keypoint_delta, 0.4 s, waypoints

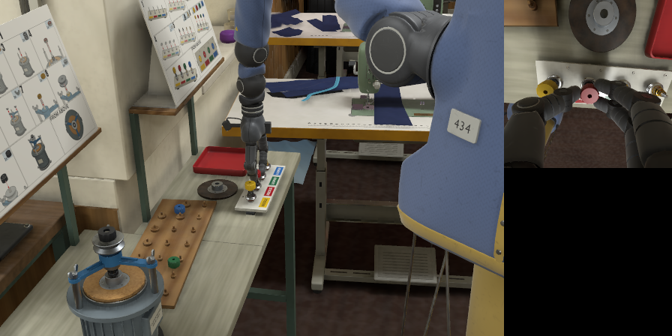R -25 856 1726, 0 100 1, 21 -1 98, 18, tips 0 -21 176, 15 19 178, -15 20 178. Base. Camera 936, -2 44 90, 100 4 0

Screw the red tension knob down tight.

R498500502489500524511500476t500524489i500482493m500483493 B500500500
